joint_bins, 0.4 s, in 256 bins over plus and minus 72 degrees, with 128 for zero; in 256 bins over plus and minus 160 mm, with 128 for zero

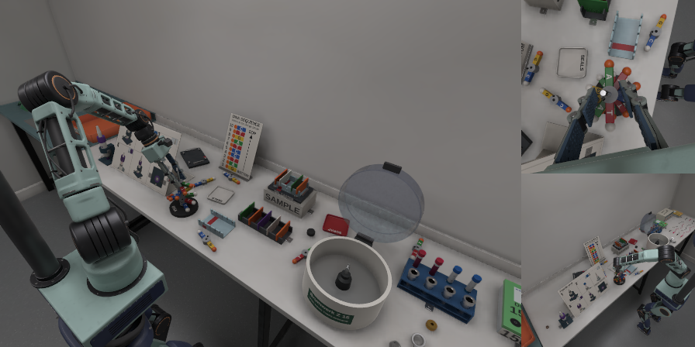R joints -75 38 -40 103 -3 53 104, 435 234 981, 20 -41 -89, -89 -46 1, 43. Torso joints 388. Base. Camera -128 -575 1687, 66 47 -58, 59 -81 2

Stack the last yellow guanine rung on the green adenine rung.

127 124 126 126 126 133 127 86 128 128 128 128
